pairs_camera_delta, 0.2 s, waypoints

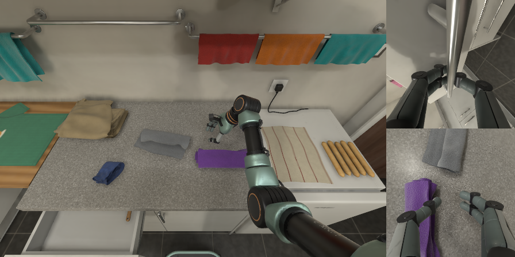R 79 26 780, -46 44 78, 0 -87 49, 34, tips 0 -26 145, 12 25 147, -12 26 147. L -441 533 650, -49 -27 83, -1 95 30, 0, tips 0 2 139, 12 0 141, -12 -3 141. Base. Head 0 50. Camera 868, 0 -64 -77

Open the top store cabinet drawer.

R: position x=+1 y=+0 z=-1 rotation rx=-0.5 ry=-0.1 rz=+0.0 thumb thumb_x=+0 thumb_y=+0 thumb_z=+0 index index_x=+0 index_y=+0 index_z=+0 middle middle_x=+0 middle_y=+0 middle_z=+0 | L: position x=+0 y=+11 z=-12 rotation rx=-1.1 ry=+0.0 rz=+0.0 grip=+1 thumb thumb_x=+0 thumb_y=+16 thumb_z=+6 index index_x=+0 index_y=-8 index_z=+6 middle middle_x=+0 middle_y=-9 middle_z=+6 | base forward=+0 left=+0 turn_left=+0.0
